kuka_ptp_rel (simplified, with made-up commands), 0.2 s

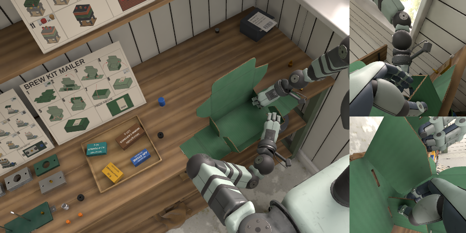R joints 115 18 -3 97 -41 -4 -113, 534 -167 886, 50 4 -87, -6 100 1, 0, tips 13 37 102, 17 46 105, 3 45 104, -10 45 102. L joints 71 5 41 104 -72 43 -129, 412 -143 916, 53 -54 -66, -44 48 -75, 39, tips 14 -11 105, 18 -63 105, 3 -63 105, -10 -64 102. Torso joints 772. Base. Camera 4 366 2030, 50 -15 -85, -48 -87 -13

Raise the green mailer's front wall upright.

L: PTP_REL {A1 0.38, A2 0.10, A3 0.13, A4 -2.37, A5 0.46, A6 -1.86, A7 2.25}
L: GRIP(22.2)
L: SET_thumb({thumb_x -0.6, thumb_y -1.4, thumb_z -0.6})
